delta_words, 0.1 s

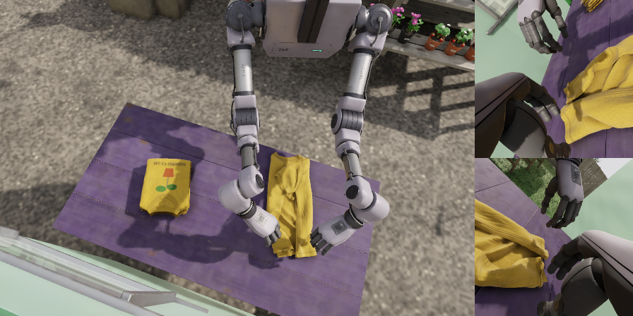R 106 1032 195, 4 98 -20, 90 -12 -41, 39, tips 15 19 124, 23 74 125, 5 74 125, -13 74 122, -34 74 110. L 305 1051 168, -5 97 -25, 93 14 34, 39, tips 15 -20 124, 23 -74 125, 5 -74 125, -13 -74 122, -34 -75 110. Base. Camera 1138, 1 91 41, 100 -1 0

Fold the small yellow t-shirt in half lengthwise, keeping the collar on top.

R right 17 down 16 near 12 tipnear 2 ccw 1 open 1t500500500i500500500m500500500r500500500l500500500 L left 9 down 12 near 4 tipnear 1 open 1t500500500i500500500m500500500r500500500l500500500 B500500500
